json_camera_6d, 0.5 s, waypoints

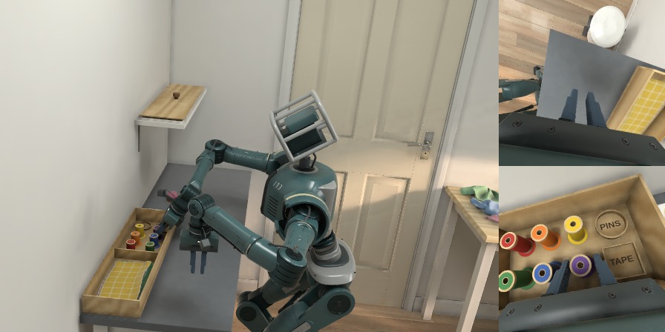R -348 250 1870, -64 70 31, 6 -36 93, 43. L -154 307 1483, -9 93 36, -100 -7 -6, 17. Base. Camera 1752, 9 -93 -36
{"right": {"position": [-0.348, 0.250, 1.870], "rotation": [-0.767, -0.613, -0.190, 0.058, -0.360, 0.931], "gripper": 0.043}, "left": {"position": [-0.154, 0.307, 1.483], "rotation": [0.029, 0.362, -0.932, -0.996, -0.073, -0.059], "gripper": 0.017}, "base": [0.000, 0.000, 0.000]}

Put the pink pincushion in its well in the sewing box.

{"right": {"position": [-0.346, 0.235, 1.864], "rotation": [-0.767, -0.613, -0.190, 0.058, -0.361, 0.931], "gripper": 0.043}, "left": {"position": [-0.154, 0.307, 1.483], "rotation": [0.029, 0.361, -0.932, -0.996, -0.073, -0.059], "gripper": 0.017}, "base": [0.000, 0.000, 0.000]}
